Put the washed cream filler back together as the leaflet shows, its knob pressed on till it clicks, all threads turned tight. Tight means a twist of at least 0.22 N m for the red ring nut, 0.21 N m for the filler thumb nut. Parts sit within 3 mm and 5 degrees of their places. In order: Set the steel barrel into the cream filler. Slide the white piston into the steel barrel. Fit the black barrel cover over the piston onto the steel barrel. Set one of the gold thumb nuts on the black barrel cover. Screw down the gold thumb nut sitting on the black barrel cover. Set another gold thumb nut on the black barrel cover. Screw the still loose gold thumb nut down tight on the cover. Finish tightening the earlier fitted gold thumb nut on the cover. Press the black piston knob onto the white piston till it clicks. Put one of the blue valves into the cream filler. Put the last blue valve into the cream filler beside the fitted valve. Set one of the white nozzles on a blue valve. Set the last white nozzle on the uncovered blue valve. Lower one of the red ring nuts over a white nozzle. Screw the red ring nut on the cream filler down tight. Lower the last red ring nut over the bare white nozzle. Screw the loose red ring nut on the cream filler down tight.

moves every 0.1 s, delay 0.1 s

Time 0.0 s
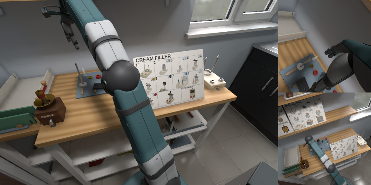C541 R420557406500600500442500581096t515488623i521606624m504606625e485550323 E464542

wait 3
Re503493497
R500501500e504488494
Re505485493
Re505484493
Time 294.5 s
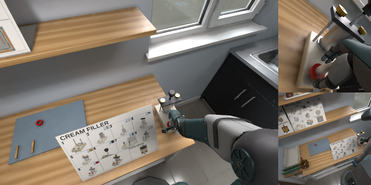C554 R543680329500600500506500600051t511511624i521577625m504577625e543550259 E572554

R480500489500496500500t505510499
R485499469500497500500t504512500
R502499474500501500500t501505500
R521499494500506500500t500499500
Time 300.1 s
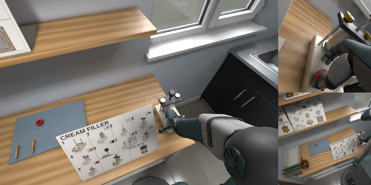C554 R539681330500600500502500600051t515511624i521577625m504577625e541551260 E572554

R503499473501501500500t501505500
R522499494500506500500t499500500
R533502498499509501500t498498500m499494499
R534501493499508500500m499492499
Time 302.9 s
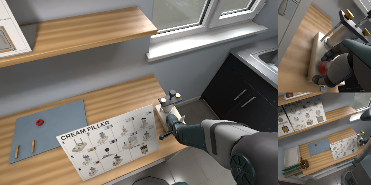C554 R542681323500600500505500600048t516518624i521578626m505582626e541549257 E572554

R521500508m500494499
R505500529499500500500i499491499m500499500
R490500526499497500500i500495499m500501500
R482500506500496500500i500499500
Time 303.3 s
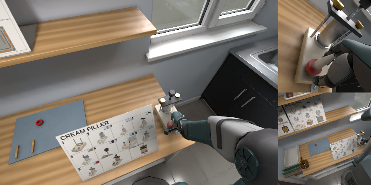C554 R547681329500600499509501600047t514515624i521577625m504576625e544550259 E572554

R479499494501495500500t504504500
R480500494501496500500t506506500i500501500
R487500498t505505500i500501500
R495500499500499500500t501501500
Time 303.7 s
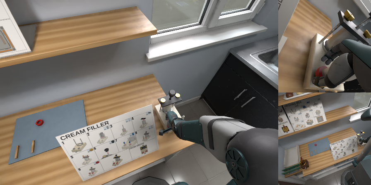C554 R539681328500600500503500600046t515516624i521577625m504577625e541550259 E572554

hold
Rt499499500
hold
hold
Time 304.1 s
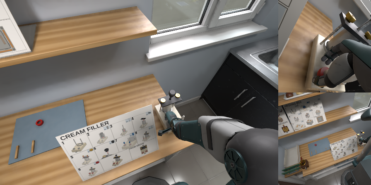C554 R539681328500600500503500600046t516517624i521577625m504577625e540550259 E572554

R494500486500499500500
R490500476500498500500
R503500485500501500500
R522500500500505500500
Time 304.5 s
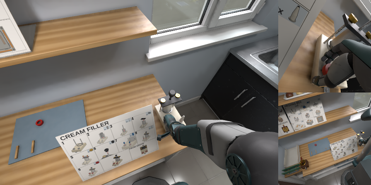C554 R536681322500600500501500600048t516516624i521577625m504581626e540549257 E572554

R534501499500508500500
R534500492500508500500m499492499
R521500509i499496500
R505500530499500500500i499492500m500498500
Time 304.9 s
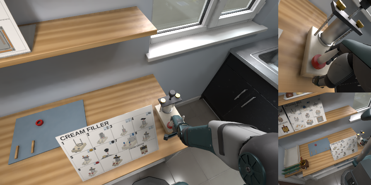C554 R547681322500600501510499599049t516516624i522583626m504577625e544548257 E572554

R491500527499497500500m500501500
R484500508500496500500i500499500
R481499501501496500500t503505500
R480500503501496500500t508507500
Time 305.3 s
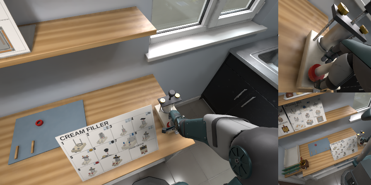C554 R542682330500600500505500600052t509510624i521577626m504577625e542551261 E572554

R481500489500496500500t508509500
R486499471t508512500
R502499475501501500500t503505500
R519499493501505500500t499499500
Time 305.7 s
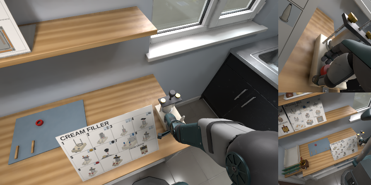C554 R537681323500600500502500600045t518519624i521577626m504580626e540549258 E572554

R530501504499507500500t497497500
R532501505499506499500m499492499
R515500504500495494500
R496499506501483488500m500499500
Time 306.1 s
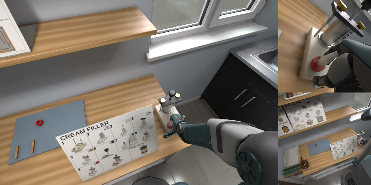C554 R547682324501600500508500600046t515517624i521578626m504577625e543549258 E572554

R485500505501476485500m500501500
R485500502501476485500
R490500500501485490500
R496500500501494496500
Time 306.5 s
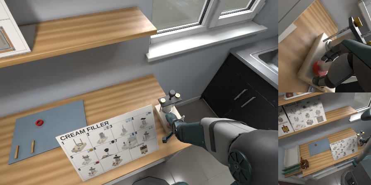C554 R543681326521598505476500597046t515516624i521577626m504577625e541550258 E572554

hold
hold
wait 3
R499499499
hold
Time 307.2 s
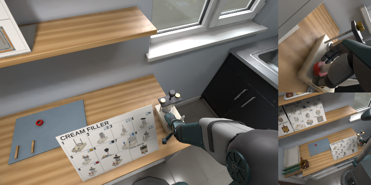C554 R542681326522597506474500597046t515516624i521577626m504577625e541550258 E572554

hold
hold
R501500501t500506500i500494500m500494500
R502501501t500502500i500498500m500499500
Rt501512498i500492498m500496499
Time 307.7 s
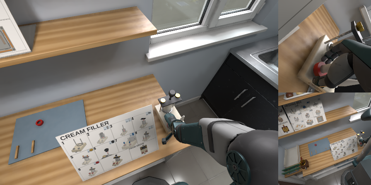C554 R542681326522597506474500597044t515517624i521576626m504576625e541549258 E572554

Rt500504500i500494500m500495500
Rt500498500i500496500m500496500
R500499500500502502500i500502501m500496501
R502499501499511508500t500501500i500499500
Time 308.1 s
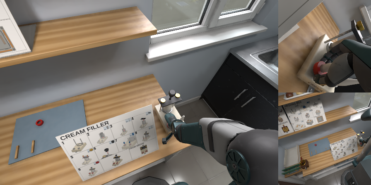C554 R542681326522597506474500597035t515521624i521570625m504571625e541550259 E572554

R503500501498520514500t501513498i500492498m500497499
R504500501498525518500t502524494i499484495m500494497
R505500500500527518500i499485496m500494497
R505499499502527518500t503521495
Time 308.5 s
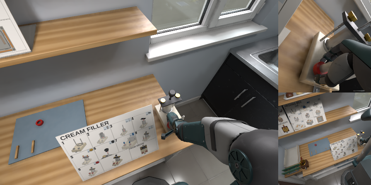C554 R542682326502600500503500600031t513522624i521569625m504568624e542550259 E572554

R505499498503525517500t506524494i499485496m500494499
R505500499502516511500t508526493i499483495m500492498
Rt509526492
Rt510525493
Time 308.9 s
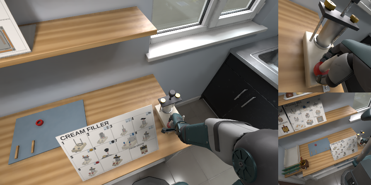C554 R543681326484599505529500596031t510523624i522568625m504569625e543550259 E572554

R502500500500501500500t510523494i498485496m500493498
Rt511522494
Rt511521494i498486496m500494498
Rt509516497i499490497m500496499
Rt503505499i500496499m500498499
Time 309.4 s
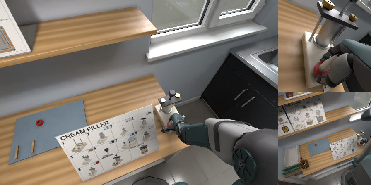C554 R543681326483598505530500595031t511523624i522569625m504569625e543550259 E572554

Rt499499500i500501500m500501500
Rt499497500i500503500m500503500
R502500499t500496500i500505500m500505500
Rt503495500i499507500m500506500
Rt504497501i499505500
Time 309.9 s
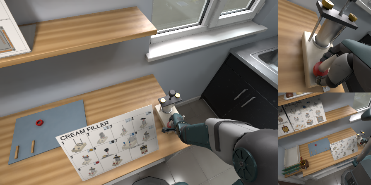C554 R543681326483598505531500595037t510520624i522572625m504572625e544550259 E572554

Rm500502501
Rt502500501
R499499500t502501500
R498499501500497498500
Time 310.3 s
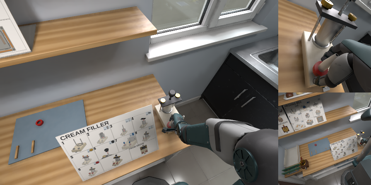C554 R543681326483598505531500595045t514517625i521576625m504576626e543550259 E572554

R496500501498484489500
R495500500497470479500
R495500500499462473500
R495500499501464474500
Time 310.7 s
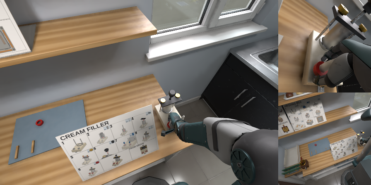C554 R543681326502600501503499600044t515518625i521576625m504576626e542550258 E572554

R497500499502477483500
R499500499501491493500
R499500500
hold
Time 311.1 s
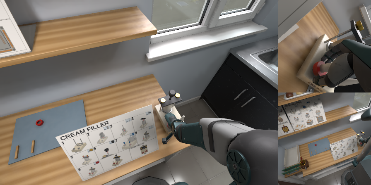C554 R543681326522597506474500597044t515518625i521576625m504576626e541550259 E572554

hold
hold
Rt500505500i500495500m500494500
hold
R500500499500500500500t500505500i500495500m500494500
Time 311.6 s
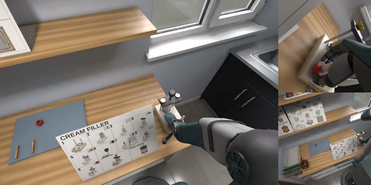C554 R542681326522597506475500597039t515519625i521574626m504573626e541550259 E572554

Rt500499500i500495500m500495500
Rt500499500i500495500
Rt501511498i500494499m500496499
Rt502524494i499488496m500494497
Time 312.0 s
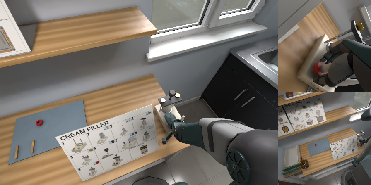C554 R542681326522597506474500597035t515519625i521570626m504569626e541550258 E572554

Rt503530491i499484495m500492496
Rt502526492i499485495
Rt502526493i499484496m501490497
hold
Rt502525493m501491497
R501499501499506504500t502523493i500486496
R503499501498516511500t502521494i500487496m500492497
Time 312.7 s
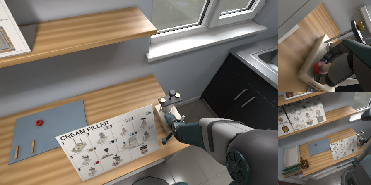C554 R542682326521598506475500597031t515523624i521569625m504569625e541550259 E572554

R504499501498523516500t502520495i499488497
R505499501499526518500t503519495i499489497m500492498
R506499500501527519500t506519496
R506499499503528519500t508519496i499490498
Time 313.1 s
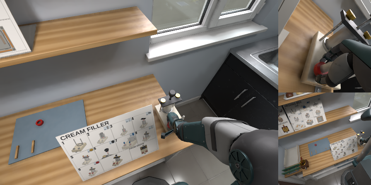C554 R542681326503600500502500600031t510523624i522568625m504569625e542550258 E572554

R506500498503522515500t510518496
Rt512518496i498491497
Rt513516497i498492498m500492498
Rm500493498
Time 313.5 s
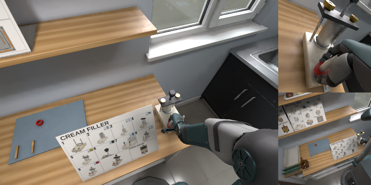C554 R542681326484598505530500595030t510523624i523568625m504569626e543550259 E572554

Rt512515497
Rt505508499i499496499m500496499
Rt499500500i500499500m500499500
Rt499498500i500502500m500502500
Rt499496500i500504500m500504500
R503493499500501500500t501491499i499511499m500511499
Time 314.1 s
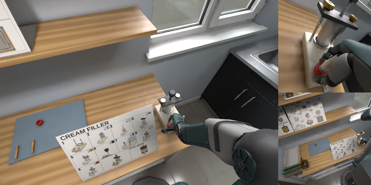C554 R543681326484598505530500595034t511521624i523569626m503570626e543550259 E572554

R501481500t503490500i499513499m500511500
R500468500t504493500i499509500m501507500
R500460499t503498500i499503500
R500455500t502500500
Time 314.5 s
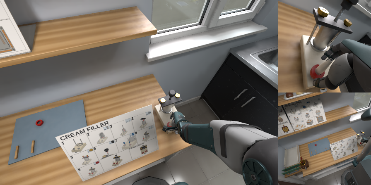C554 R543674326483598506531500595055t513512624i522582625m504581626e543546253 E572554

R500452501
R495449505499498500500
R489445512499496499500
R480448522500493499500
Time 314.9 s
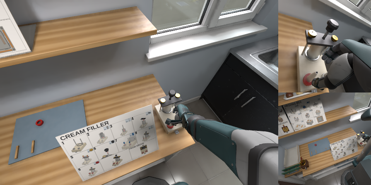C554 R543655327483598505530500595055t515512624i522582625m504581626e542537238 E572554

R470457532500490498500
R462471540499488498500
R456484545499487497500
R453495546500487497500
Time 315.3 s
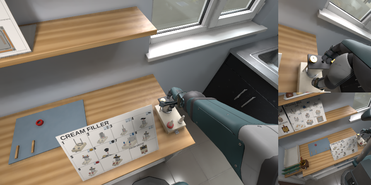C554 R532637339486599503518500598055t515512624i521582625m504581626e539536235 E572554

R450504543501487497500
R447513539501487498500
R446520535501488498500
R446526530501488498500
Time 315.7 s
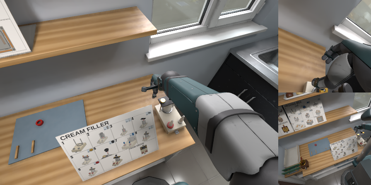C554 R513637356490600500499500600055t515512624i521582625m504581626e532544250 E572554

R445531525501488498500
R446535521501488498500
R447538518502489498500
R448540515502489498500
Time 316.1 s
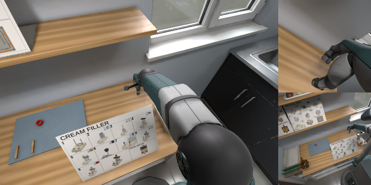C554 R491649368494600498482501598055t515512624i521582625m504581626e523557264 E572554

R448542512502490498500
R450542511502490498500
R452541511501491498500
R460535509501492499500
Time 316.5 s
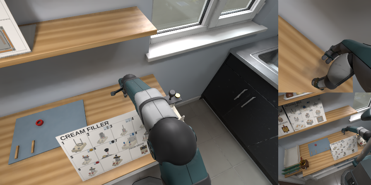C554 R471665373498600499467501595055t515512624i521582625m504581626e513574274 E572554

R470527506501495499500
R482516503502497500500
R491507501
hold
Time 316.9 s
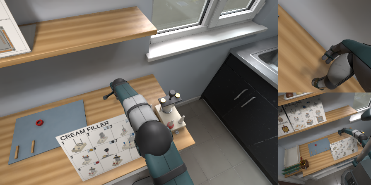C554 R458677376500600499459501591055t515512624i521582625m504581626e506588278 E572554

R500501499500500500500
hold
hold
B498500500
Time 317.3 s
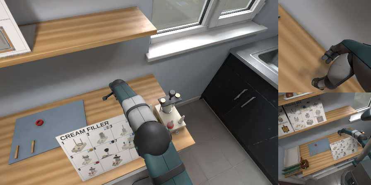C554 R457677376500600500459500591055t515512624i521582625m504581626e506589278 E572554

B492500501
B482500502
B472500504
B463500507
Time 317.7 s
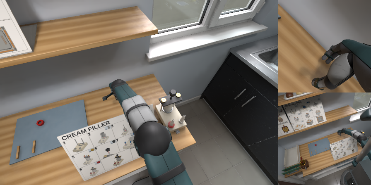C554 R457677376500600500459500591055t515512624i521582625m504581626e505589278 E572554

B454499508
B447499508
B440499507
B435499507
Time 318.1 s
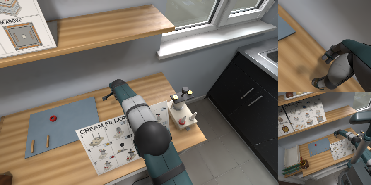C554 R457677376500600500459500591055t515512624i521582625m504581626e505589278 E572554

B431499507
B429499506
B427499506
B428499506
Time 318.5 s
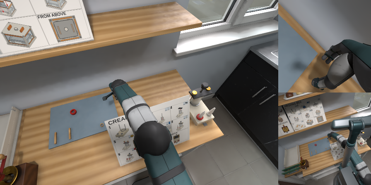C554 R457677376500600500459500591055t515512624i521582625m504581626e505589278 E572554

B429499505
B432499505
B435499504
B441500504
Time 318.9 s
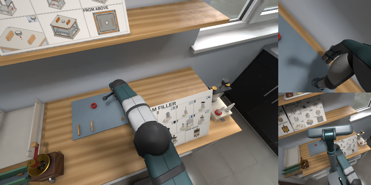C554 R457677376500600500459500591055t515512624i521582625m504581626e506589278 E572554

B447500503
B455500504
B463500504
B473500502
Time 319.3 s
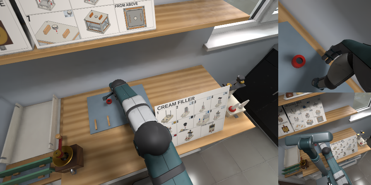C554 R457677376500600500459500591055t515512624i521582625m504581626e506589278 E572554

B482500501
hold
hold
hold
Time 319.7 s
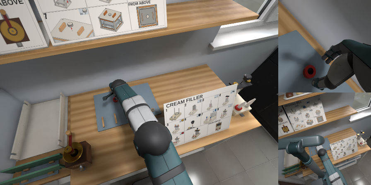C554 R457677377500600500459500591055t515512624i521582625m504581626e506589278 E572554

hold
hold
hold
hold
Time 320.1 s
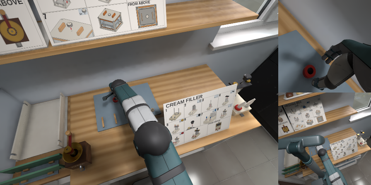C554 R457677376500600500459500591055t515512624i521582625m504581626e506589278 E572554

R496509499t500503500i500499500m500499499
R493518499500499500500t501509500i499495500m500497499
R493524499t500504500i500498500m500499500
R496524500t501509499i500494500m500496500
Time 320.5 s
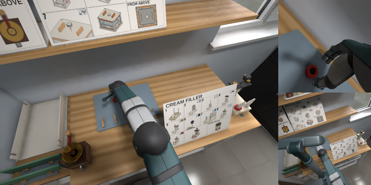C554 R456681376500600500459500591051t515515624i521580625m504580625e505591279 E572554

R499522499t500498500i500499500m500499500
R500518499
R500510500i500502500
hold
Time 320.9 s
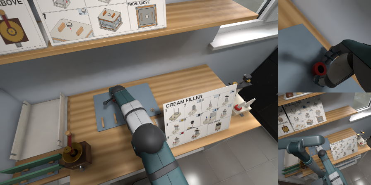C554 R455690376500600499458500591045t515518624i521577625m504578625e504598280 E572554

hold
hold
Rt500505500i500495500m500496500
hold
Rt500505500i500495500m500496500
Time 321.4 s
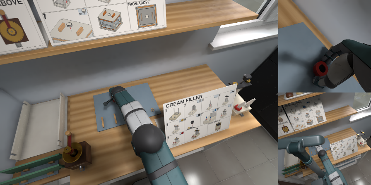C554 R455691376500600500458500591044t515518624i521576625m504576625e504599280 E572554

Rt500504500i500495500m500496500
Rt500504500i500495500m500496500
Ri500495500m500496500
Rt500499500i500501500m500496500
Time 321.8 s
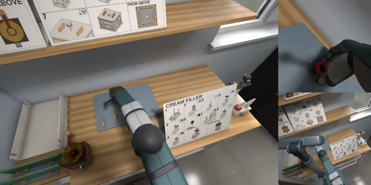C554 R455691376500600500458500591035t515522624i521571625m504572625e504598280 E572554

Rt499500500i500499500m500501500
Rt500507499i500496499m499500500
Rt501513497i500491498m500498499
hold
